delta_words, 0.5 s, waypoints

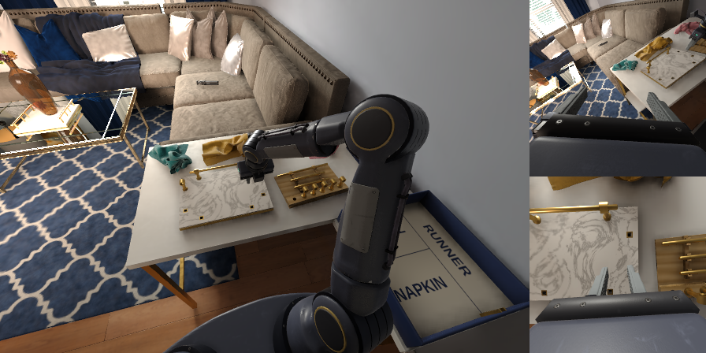R -39 566 506, -10 94 32, 95 0 30, 34. L -551 297 158, 12 42 90, 88 38 -29, 110. Base. Head -19 47. Camera 668, 0 74 68, 100 0 0

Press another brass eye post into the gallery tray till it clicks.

R right 193 down 3 near 17 tipnear 1 ccw 2 L right 1 tipaway 0 B500500500
